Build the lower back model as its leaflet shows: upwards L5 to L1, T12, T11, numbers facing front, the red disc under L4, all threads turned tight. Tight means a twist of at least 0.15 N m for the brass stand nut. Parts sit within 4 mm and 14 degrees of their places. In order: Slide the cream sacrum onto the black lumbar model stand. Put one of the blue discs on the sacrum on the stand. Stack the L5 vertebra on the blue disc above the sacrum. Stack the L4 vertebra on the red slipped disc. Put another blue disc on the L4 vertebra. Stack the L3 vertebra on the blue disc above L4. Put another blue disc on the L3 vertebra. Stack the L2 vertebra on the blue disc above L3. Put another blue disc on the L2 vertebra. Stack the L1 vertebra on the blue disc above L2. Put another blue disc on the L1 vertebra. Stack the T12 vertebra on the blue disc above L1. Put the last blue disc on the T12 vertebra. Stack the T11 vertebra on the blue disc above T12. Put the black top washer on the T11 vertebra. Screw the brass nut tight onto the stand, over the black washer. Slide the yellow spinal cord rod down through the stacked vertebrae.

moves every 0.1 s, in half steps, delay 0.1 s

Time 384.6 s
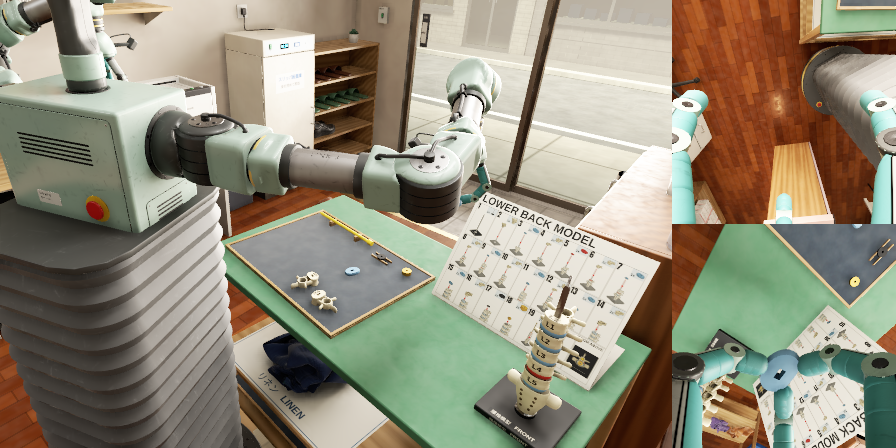C529 R567604464499600501564500577028t500476632i519510632m482510632e536568404 L356579551500600500594500466142t500582647i571459647m429459647e293549543

R606464345498512499500e487482471 Le500500500
R599472340498512499500e485474474
R595480333498512499500e488468481
R589484334499512497500e496470495
R584488335499510497500t500506497m505494496e505478515
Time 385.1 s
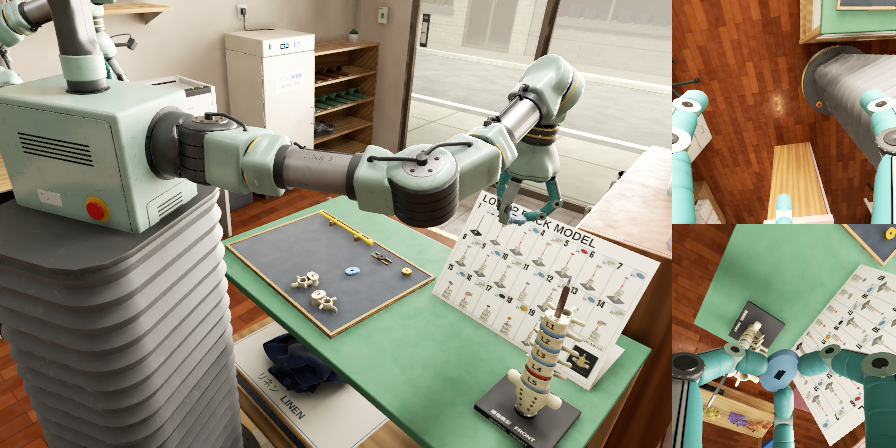C529 R587598434499600501570500572028t500476632i519510632m482510632e533565398 L357579551500600500594500466142t500582647i571459647m429459647e293549543

R570502357498508496500e512488526
R550520392497506498500e514496527
R531532432
R515534465
R507526485
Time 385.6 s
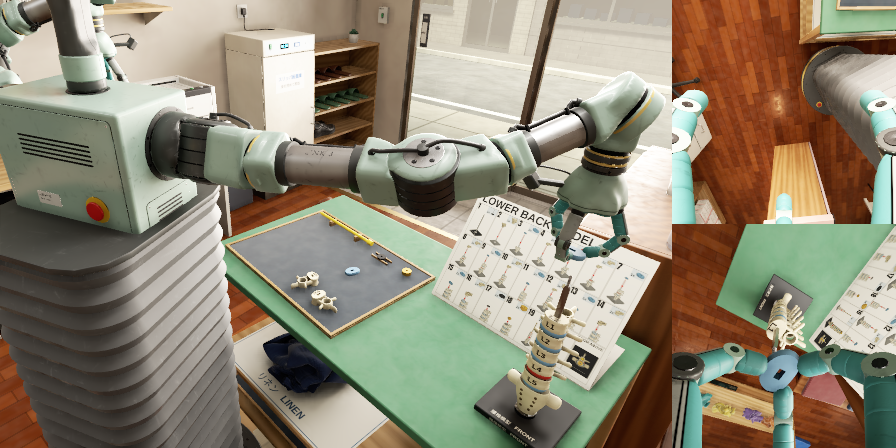C529 R600599409499600501574500568028t500476632i519510632m482510632e534562400 L357579551500600500594500466142t500582647i571459647m429459647e293549543

hold
hold
hold
R496498500
hold
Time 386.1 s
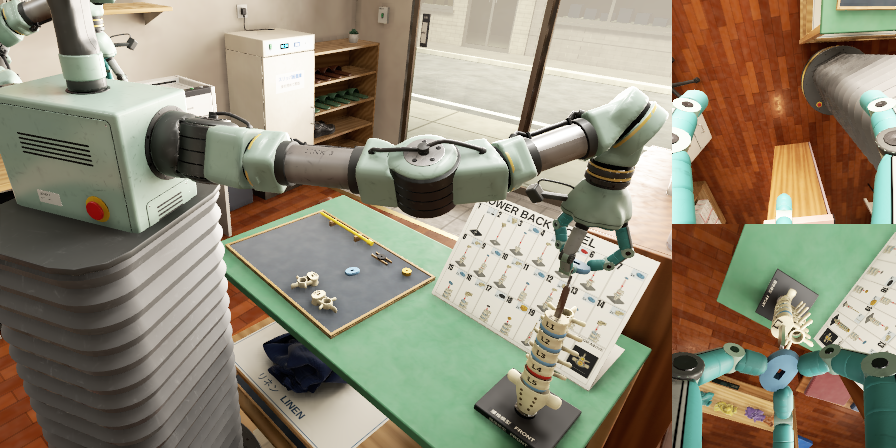C529 R602603407500600500574500568028t500476632i519510632m482510632e534563400 L356579551500600500594500466142t500582647i571459647m429459647e293549543

hold
hold
R497498498
R496502500501498498500
R497506501
R497508501502496497500
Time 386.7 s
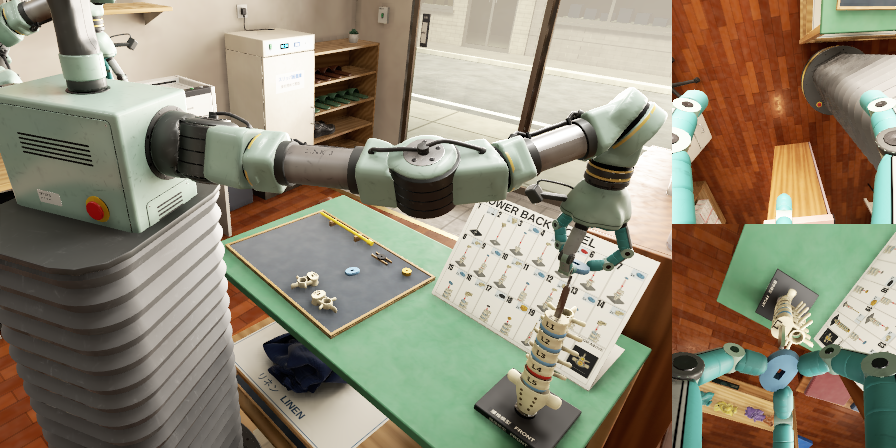C529 R602603407500600500574500568028t500476632i519510632m482510632e534563399 L357579551500600500594500466142t500582647i571459647m429459647e293549543

R496510500502496497500m504494497
R497512498500496496500
R496514500500496496500
R496514500
R496512500
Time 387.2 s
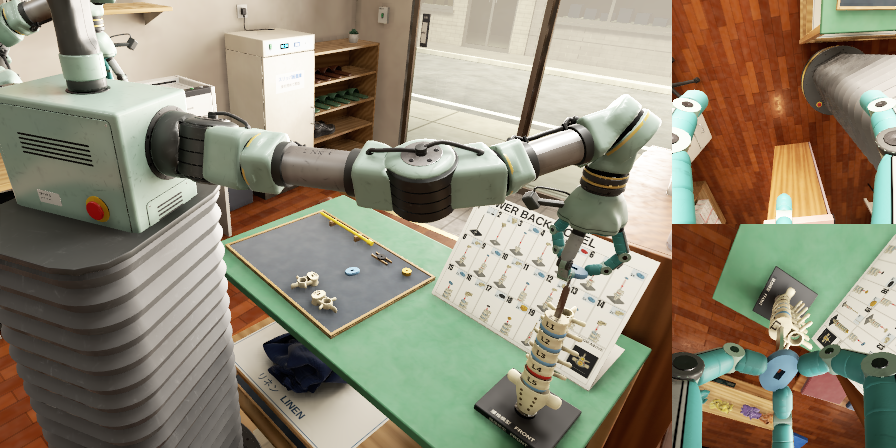C529 R602606407502600500572498569029t500475632i519510632m481509632e533563396 L357579551500600500594500466142t500582647i571459647m429459647e293549543

R497510498
R497508498
hold
hold
hold
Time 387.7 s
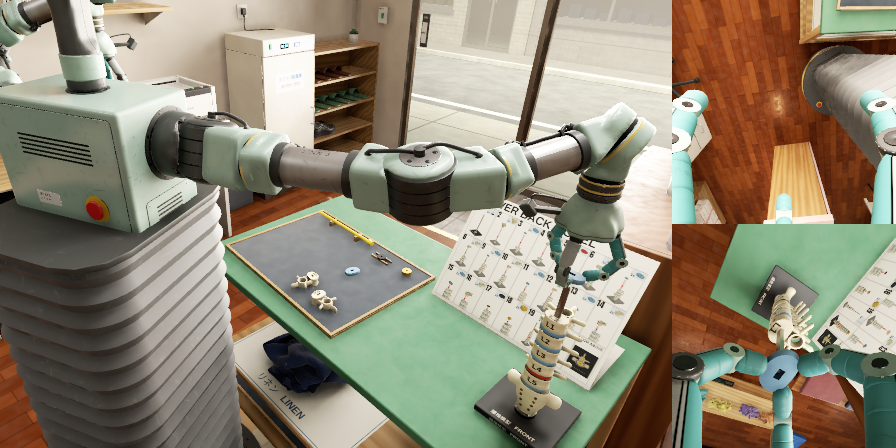C529 R602608407503600500571497570029t500475632i519510632m481509632e532563395 L357579551500600500594500466142t500582647i571459647m429459647e293549543

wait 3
R494498501
hold
hold
R494496499
hold
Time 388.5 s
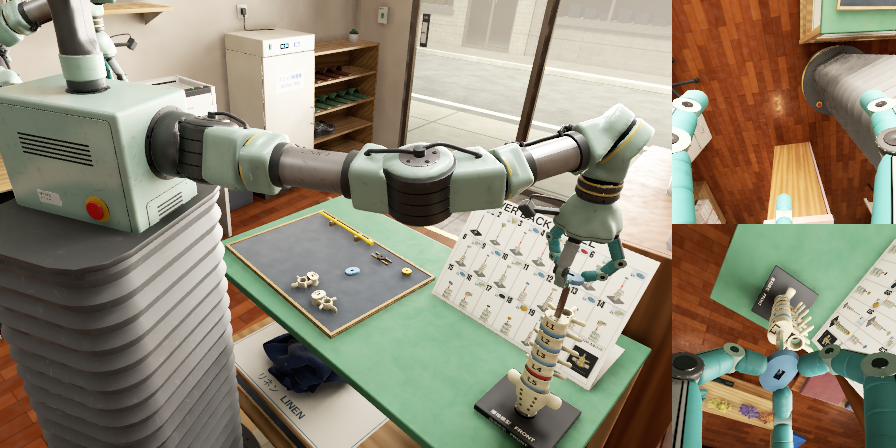C529 R601609408503600500571498570029t500475632i519510632m481509632e532563394 L357579551500600500594500466142t500582647i571459647m429459647e293549543

hold
hold
R497502498
R497508498
R497520498
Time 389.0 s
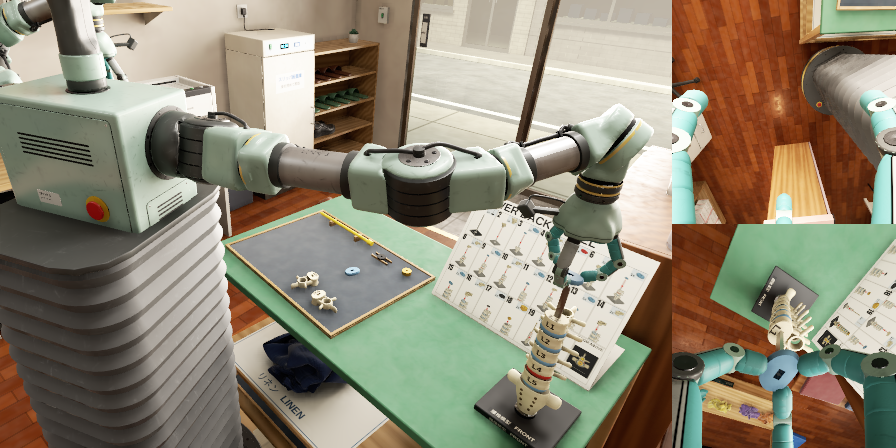C529 R601609408503600500571498570029t500475632i519510632m481509632e531563394 L357579551500600500594500466142t500582647i571459647m429459647e293549543

R497532498
R497540498
R497546498501498498500t500507496i496493496
R497546498
R496548500
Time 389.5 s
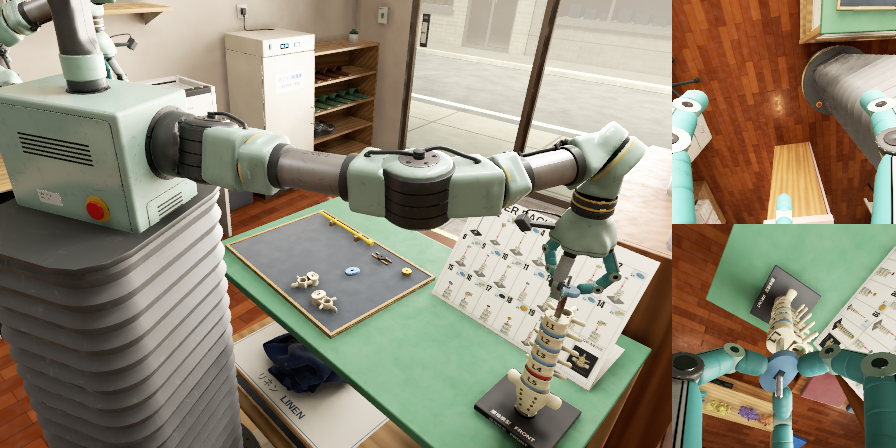C529 R601616408503600500571497570029t500476632i519510632m481509632e531564393 L357579551500600500594500466142t500582647i571459647m429459647e293549543

R496546500
R496546500498500499500
R496542500
R496536500
R496526500
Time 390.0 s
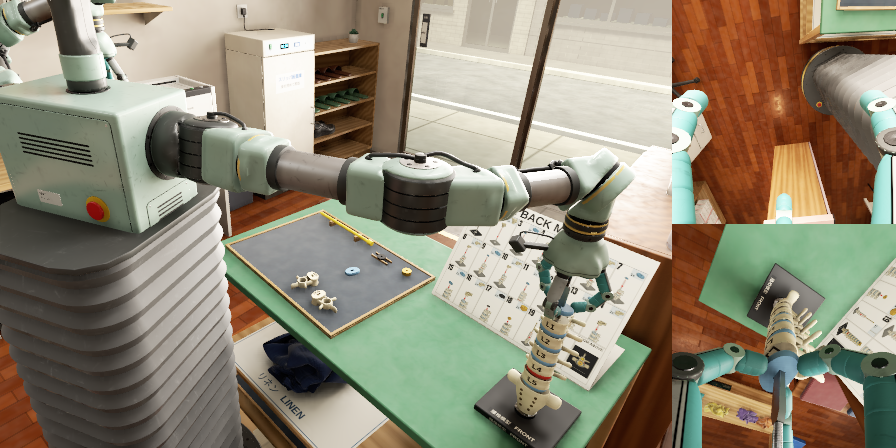C529 R601625407504600500571497570029t500476632i519510632m481509632e530565391 L357579551500600500594500466142t500582647i571459647m429459647e293549543

R496516500
R496508500
hold
hold
hold
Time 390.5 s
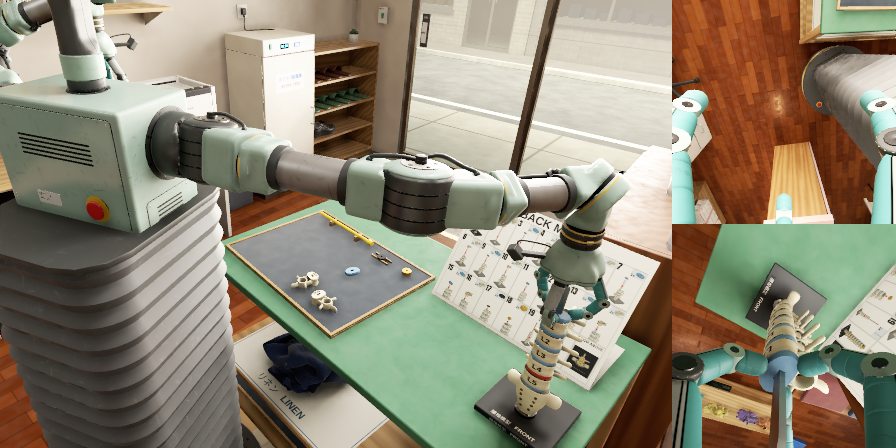C529 R601629407504600500571497570029t500476632i519510632m481509632e530566391 L357579551500600500594500466142t500582647i571459647m429459647e293549543

R497496498
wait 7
Rt500506497i495494496
Rt500503499i498497499m502497499
Rt500499500i501500500m500500501
Rt500498500i502501500m499501500
Rt500497500i503501500m497501500
Rt500496500i504502500m496502499
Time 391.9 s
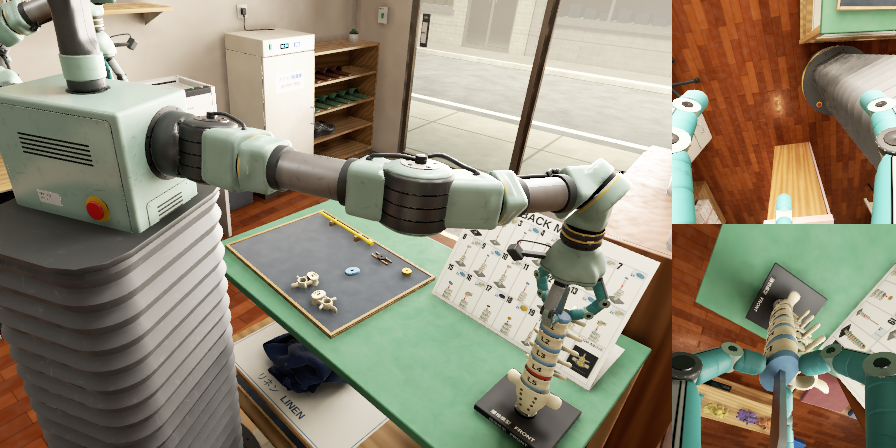C529 R601628407504600500571497571032t500474632i520511632m480510633e530566391 L357579551500600500594500466142t500582647i571459647m429459647e293549543

Rt500494501i507504500m492505500
Rt500496500
Ri504503500
R497488501m499502500
R497472501m500501500
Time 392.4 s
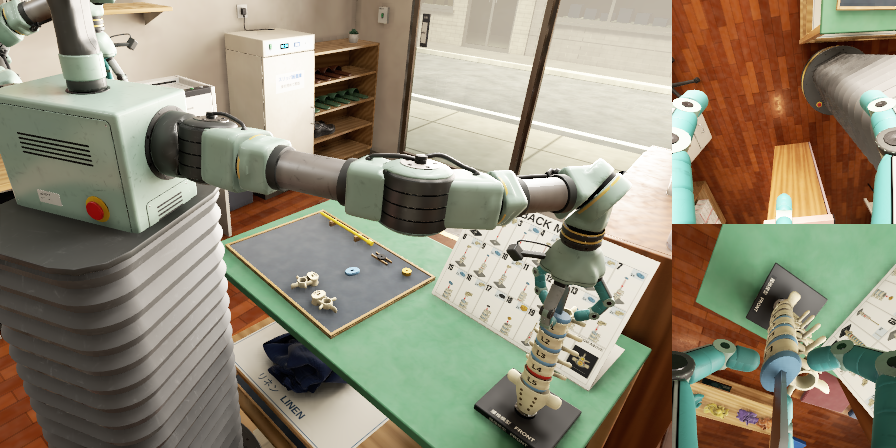C529 R601629407504600500571497570047t500468632i527515632m472515633e530566391 L357579551500600500594500466142t500582647i571459647m429459647e293549543

R497446501
R497416501
R497392498
R497376498
R494378510500492500500
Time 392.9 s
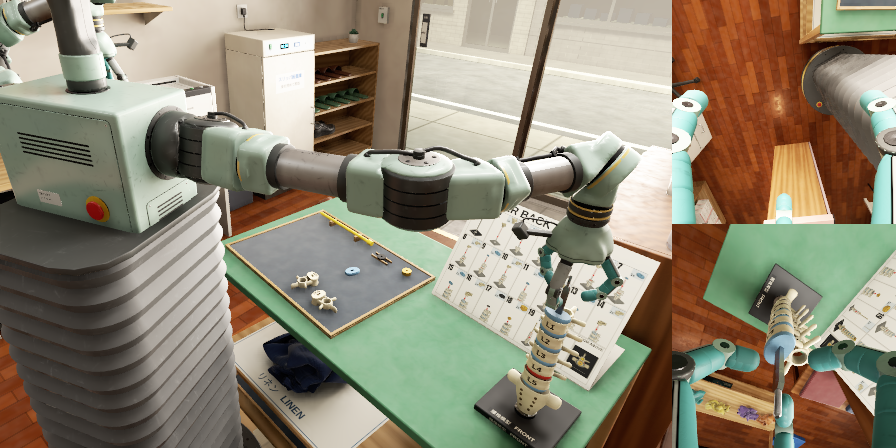C529 R601616408504600500571497570048t500468632i528515632m472516633e530564392 L357579551500600500594500466142t500582647i571459647m429459647e293549543

R491390530500478500500
R486418560500454500500
R482450590500430500500
R480476615499408502500
R482492628499398502500
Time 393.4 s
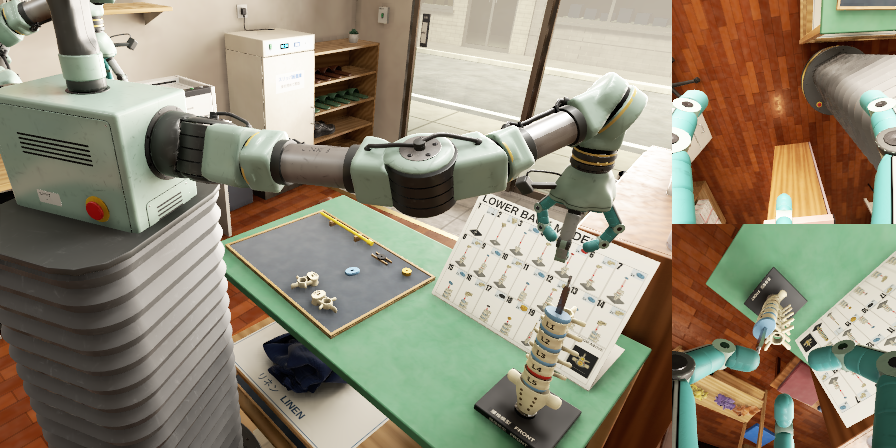C529 R600599417504600501552497585048t500468632i528515632m472516633e532561396 L357579551500600500594500466142t500582647i571459647m429459647e293548543

R481502632499392502500
R475510631500390500500
R467516628500390500500
R458520625500390500500
R449524624500390500500
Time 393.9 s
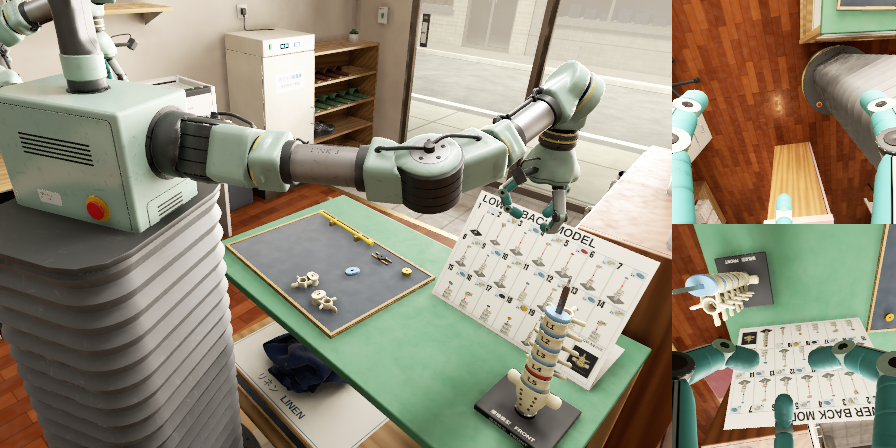C529 R596601442502600502484498599048t500468632i528515632m472516633e537564406 L357579552500600500594500466142t500582647i571459647m429459647e293548543

R443528622500388500500
R436534618500388500500
R429540611499388502500
R421544604499390502500
R413548599499390502500
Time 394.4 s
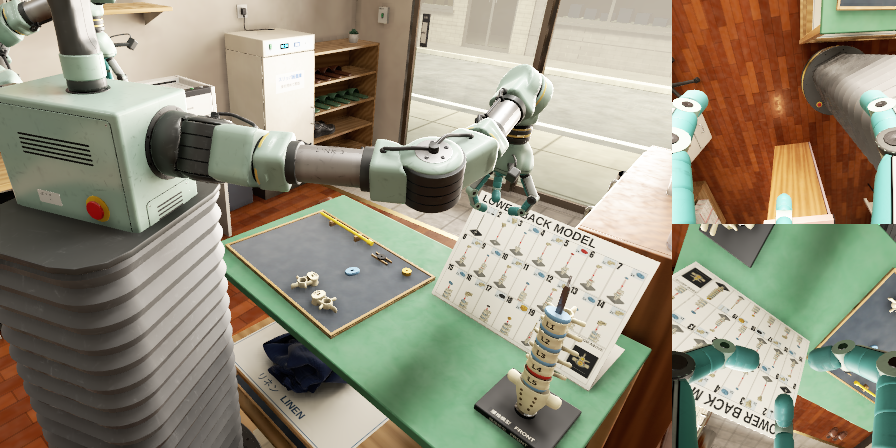C529 R585607465500600502422499562048t500468632i528515632m472516633e539567413 L357579552500600500594500466142t500582647i571459647m429459647e293548543

R409550594502390501500
R403554588502390501500
R397558582502390501500
R392564572500390500500e507518526
R386568566500388500500
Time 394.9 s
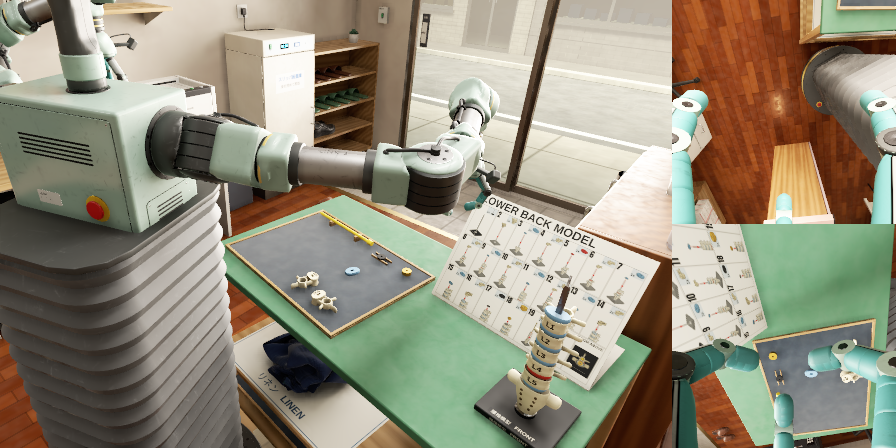C529 R568618482498600501400498494048t500468632i528515632m472516633e540571418 L357579551500600500594500466142t500582647i571459647m429459647e293548543

R381570558500388500500
R378572552500388500500
R375576542500390500500
R373578534503390499500
R369582525502390501500
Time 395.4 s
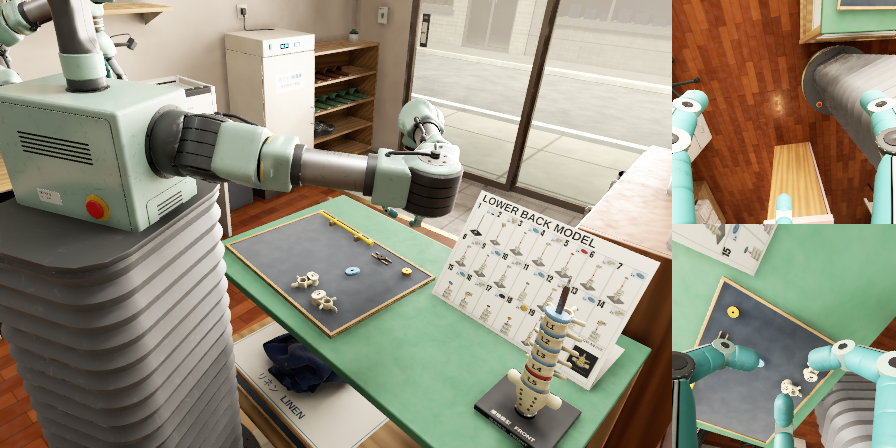C529 R545632493499600499430498428048t500468632i528515632m472516633e541576423 L356579552500600500594500466142t500582647i571459647m429459647e293548543

R369584517502390501500
R367586509500390500500e498550537
R370588501500390500500
R369590491502390501500
R369590484502388501500
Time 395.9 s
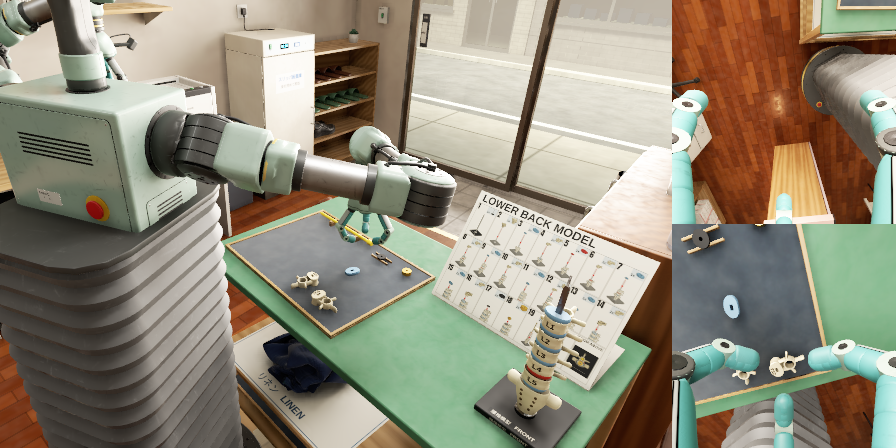C529 R521649496500600499496499400048t500468632i528515632m472516633e541584429 L356579552500600500594500466142t500582647i571459647m429459647e293548543

R369592475502390501500
R380592473502396501500
R395592472502408501500
R419582478502430501500
R448566484502454501500
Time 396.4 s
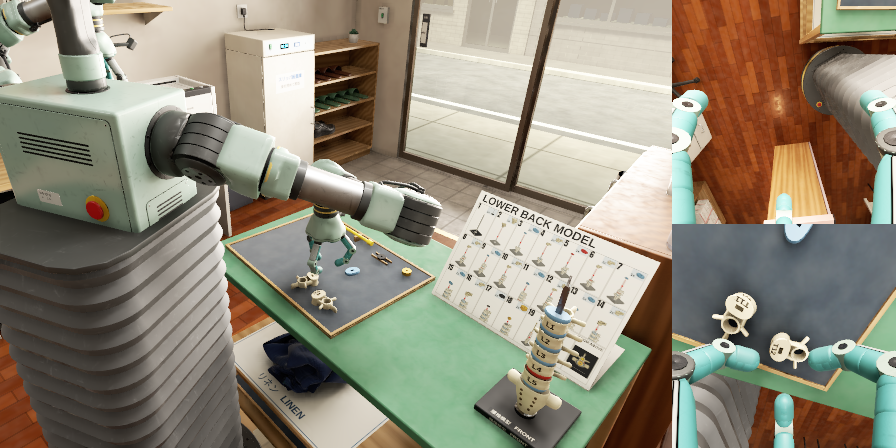C529 R498667492500600499560499420048t500468632i528515632m472516633e538598435 L356579552500600500594500466142t500582647i571459647m429459647e293548543

R473544490
R489524495
hold
hold
hold
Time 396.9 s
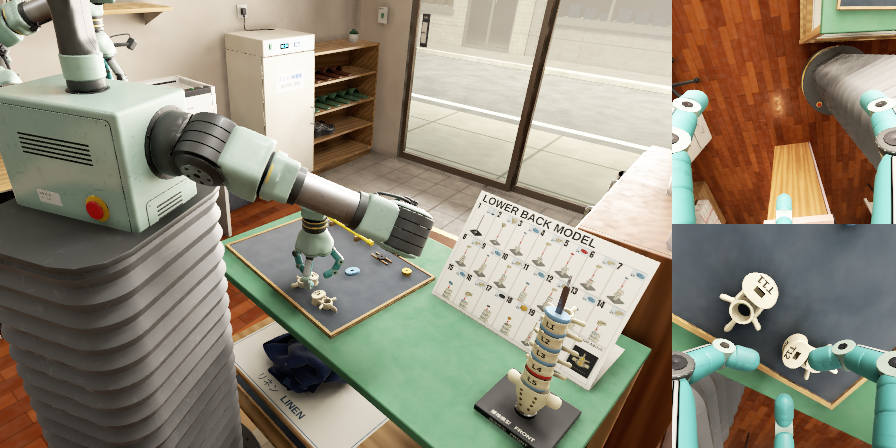C529 R493675491500600500571500430048t500468632i528515632m472516633e535605436 L356579552500600500594500466142t500582647i571459647m429459647e293548543

hold
hold
R499498497
hold
R502498497
hold
R501498498
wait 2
Rt500510501i494497503m506497503
Rt500508506
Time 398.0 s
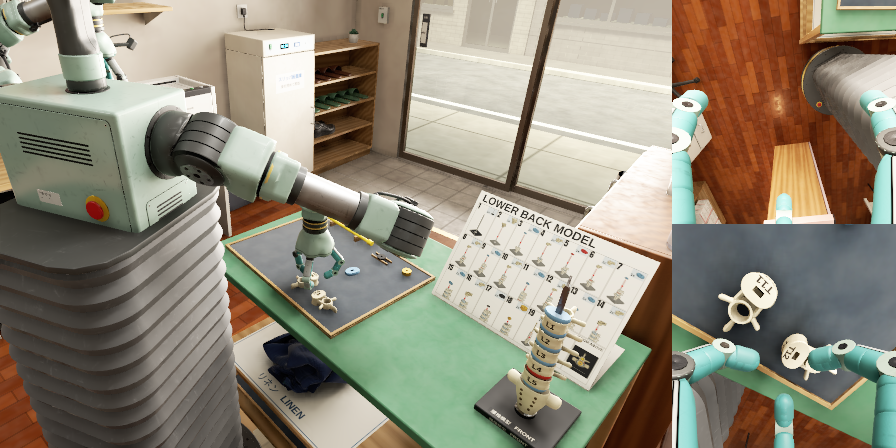C529 R494675491500600500571500430048t500468632i528515632m472516633e535605436 L356579552500600500594500466142t500582647i571459647m429459647e293548543

Rt500512503i495498503m504497503
Rt500518494i499500504m500500504
Rt500520492i502501504m498501504
Rt500519490i503502504m497502504
Rt500517489i504502504m496502504
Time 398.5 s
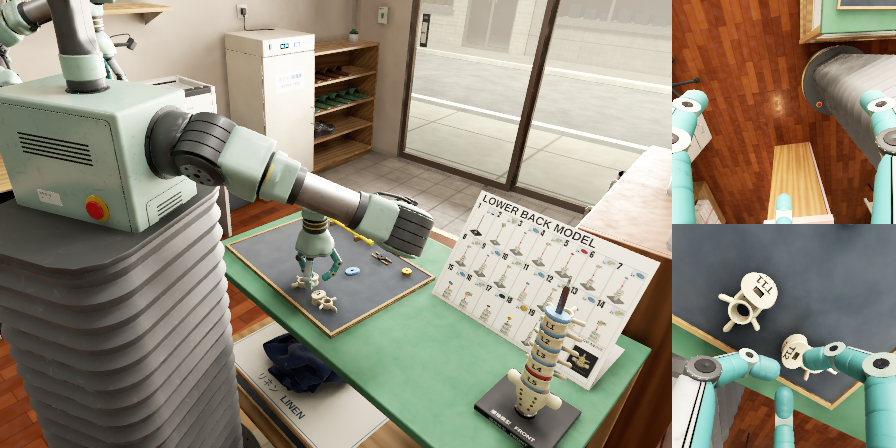C529 R494675491500600500571500430027t500491630i524514638m476514639e535605436 L356579552500600500594500466142t500582647i571459647m429459647e293548543

Rt500516487i504502503m496502503
Rt500515486i504502503m496502503
Rt500514486i504502503m496503503
Rt500512487i504502503m496503503
Rt500511487i504502503m496503503
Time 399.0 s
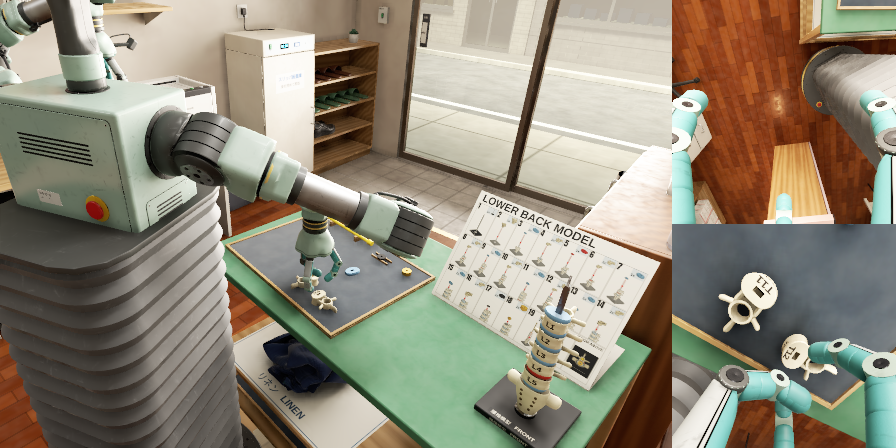C529 R494675491500600500571500430040t500516611i529517643m470517644e535605436 L356579552500600500594500466142t500582647i571459647m429459647e293548543

Ri503502503
Rt500504496
R501500498t500502500i501501501
R501508498t500501502
R501520498t500501502
